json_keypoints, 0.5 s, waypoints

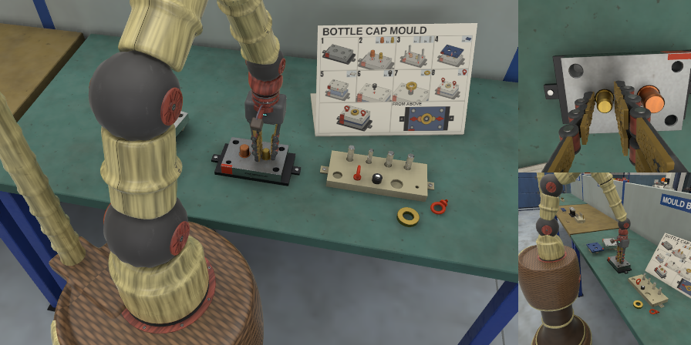R 495 107 921, 0 0 -100, -40 92 0, 26. Base. Camera -203 -402 1807, 53 40 -75, 59 -81 -2
{"arm": {"points": [495.2, 107.1, 1041.2, 503.8, 86.4, 921.1, 485.5, 128.1, 921.3]}, "base": [0.0, 0.0, 0.000]}

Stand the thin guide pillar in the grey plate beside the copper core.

{"arm": {"points": [499.5, 99.3, 1091.2, 508.9, 77.5, 971.1, 489.5, 121.5, 971.2]}, "base": [0.2, -0.1, 0.000]}
